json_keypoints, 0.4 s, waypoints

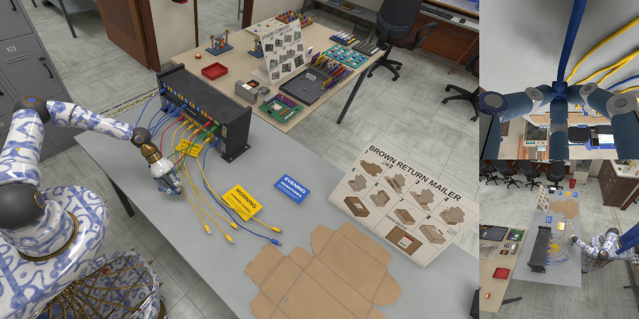R 460 -74 58, 4 -64 -77, 88 -33 33, 6, tips 0 -14 145, 12 8 145, -4 2 145. Base. Camera 166 -582 944, 52 38 -77, 67 -74 8
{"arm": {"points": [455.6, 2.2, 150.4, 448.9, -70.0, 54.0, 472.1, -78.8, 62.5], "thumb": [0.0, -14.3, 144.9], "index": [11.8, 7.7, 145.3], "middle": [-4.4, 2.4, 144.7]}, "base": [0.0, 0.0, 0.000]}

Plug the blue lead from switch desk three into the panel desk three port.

{"arm": {"points": [440.7, 26.4, 201.8, 453.4, -47.0, 107.2, 472.2, -49.4, 113.7], "thumb": [0.0, -5.2, 139.9], "index": [0.8, -1.3, 138.3], "middle": [3.6, -2.6, 139.8]}}
